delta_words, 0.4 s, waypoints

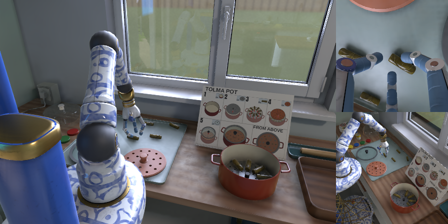R -157 651 1050, 17 98 -7, -92 18 35, 36, tips 0 -26 146, 23 13 147, -23 13 146. Base. Camera 702, 0 45 89, 100 -1 0

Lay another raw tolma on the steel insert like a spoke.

R left 1 down 27 away 6 tipaway 0 open 1t500501501i500500500m500500500
